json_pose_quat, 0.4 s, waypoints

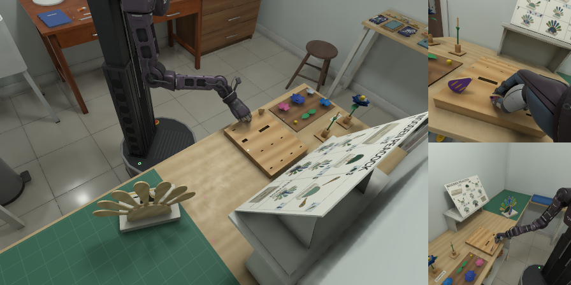R 520 -249 21, 45 14 -88, 59 -79 17, 0, tips 13 34 103, 20 44 106, 5 45 105, -8 34 50, -18 33 45. Base. Camera 415 -1030 791, -2 63 -78, 99 13 8
{"arm": {"position": [0.520, -0.249, 0.021], "rotation": [0.009, 0.914, 0.326, 0.240], "gripper": 0.000, "thumb": [0.013, 0.034, 0.103], "index": [0.020, 0.044, 0.106], "middle": [0.005, 0.045, 0.105], "ring": [-0.008, 0.034, 0.050], "little": [-0.018, 0.033, 0.045]}, "base": [0.000, 0.000, 0.000]}

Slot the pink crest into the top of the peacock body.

{"arm": {"position": [0.520, -0.248, 0.026], "thumb": [0.019, 0.070, 0.077], "index": [0.014, 0.020, 0.092], "middle": [0.003, 0.023, 0.090], "ring": [-0.008, 0.034, 0.047], "little": [-0.018, 0.034, 0.043]}}
